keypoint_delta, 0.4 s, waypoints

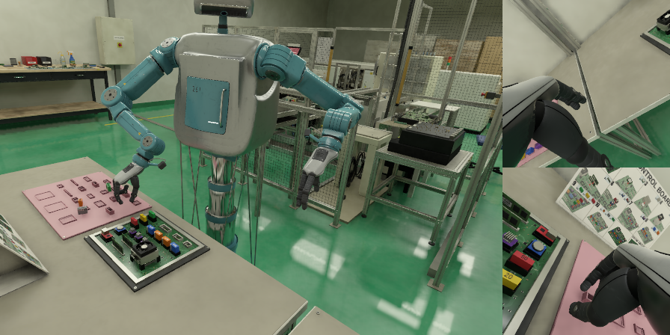R -418 559 988, -5 100 -3, -79 -6 -61, 11, tips 15 29 124, 15 65 125, 7 43 70. L 188 392 775, 0 100 0, 53 0 85, 96, tips 15 12 123, 21 -106 124, 4 -106 125. Base. Camera 622, 2 38 93, 100 -6 0

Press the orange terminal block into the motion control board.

R347501537507500499492500507t500499501i500499500m500500504 L500501500500499500500499500 B500500500
